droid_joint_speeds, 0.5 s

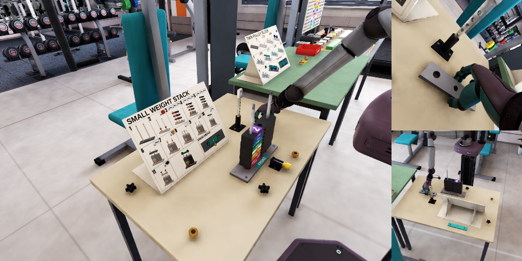R joints 53 88 37 84 13 -15 -85, 585 -182 16, 5 -12 -99, 98 17 3, 51, tips 15 14 124, 23 80 126, 6 80 125, -10 40 66, -21 39 60. Torso joints 833. Base. Camera 46 680 640, 66 -51 -56, -64 -77 -5

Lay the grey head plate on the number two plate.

[0.00, 0.00, 0.00, 0.00, 0.00, 0.00, 0.00, 0.71, 0.001, 0.028, -0.006, 0.000, -0.018, -0.004, 0.000, -0.016, -0.003, 0.000, 0.000, -0.002, 0.000, 0.000, -0.002, 0.000, 0.000, 0.000, 0.000]
